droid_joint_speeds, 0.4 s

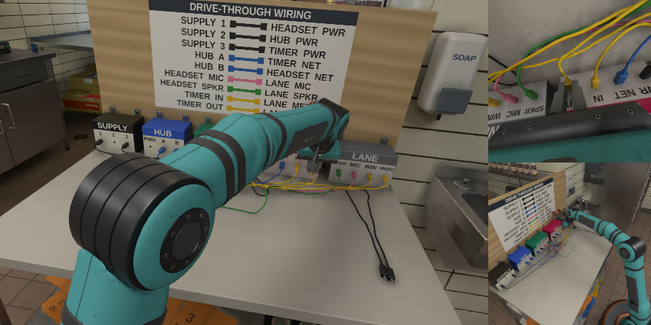R joints 41 21 77 15 56 -31, 771 -561 54, 48 -14 -87, 27 96 -1, 12. Base. Camera -27 -227 490, 88 -14 -46, -12 -99 6

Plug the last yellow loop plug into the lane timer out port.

[-0.01, 0.04, -0.06, -0.01, 0.02, 0.02, 1.00, 0.000, 0.000, 0.000]
